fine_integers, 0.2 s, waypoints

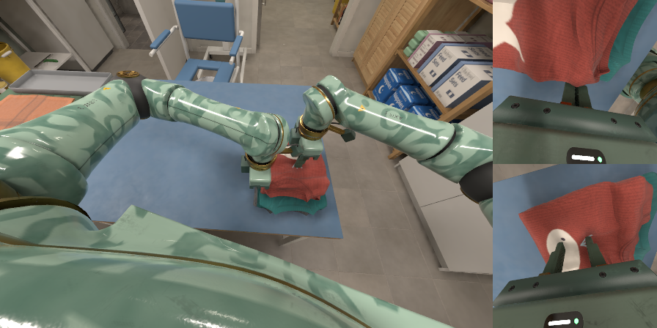R 462 -41 869, -1 0 -100, -96 -28 1, 40. L 353 55 856, 1 0 -100, -96 -29 -1, 3. Base. Camera 152 21 1300, 47 16 -87, 32 -95 0
46167,-4122,86884,25099,-18758,-46,3990,35285,5526,85623,-25169,18679,-137,335,0,0,0

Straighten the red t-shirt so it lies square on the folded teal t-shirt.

46176,-4121,86820,25105,-18770,-28,4044,34828,5460,85778,-25161,18672,-129,0,1,21,3
